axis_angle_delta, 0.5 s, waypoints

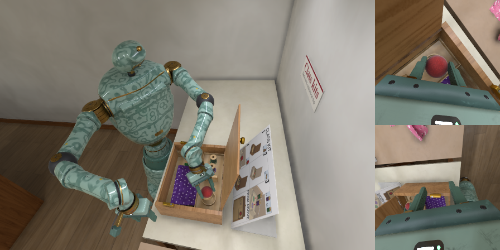R 594 -316 238, 11 10 -99, -69 -71 -15, 55. L 638 -50 134, 49 -10 -87, -21 -98 0, 52. Base. Camera 952 -276 959, -61 37 -70, 63 76 -14

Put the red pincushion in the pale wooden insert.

right position: 0.0 0.0 0.0
left position: 0.4 0.2 -2.9; gripper: 4.2
base: 0.0 0.0 0.0
